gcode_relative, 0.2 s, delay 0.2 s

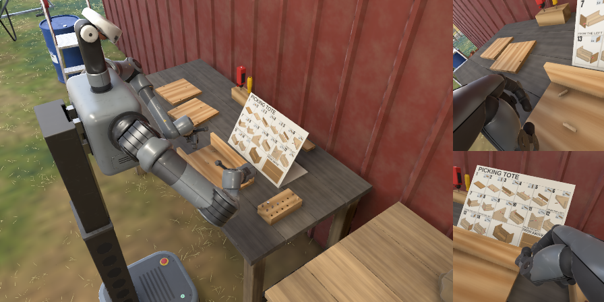R 514 -95 916, 11 48 -87, 98 7 16, 0, tips 38 64 102, 25 42 64, 6 40 64, -13 37 60. L 438 202 909, 8 -9 -99, -42 -91 5, 7, tips 17 -30 108, 25 -63 109, 6 -44 75, -13 -40 67. Base. Camera -116 -1048 2048, 38 65 -66, 86 -51 -1

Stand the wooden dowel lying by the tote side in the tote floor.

T2 G91 G1 X10.8 Y7.3 Z-4.9 A1.0 B0.9 C3.7 S7.2
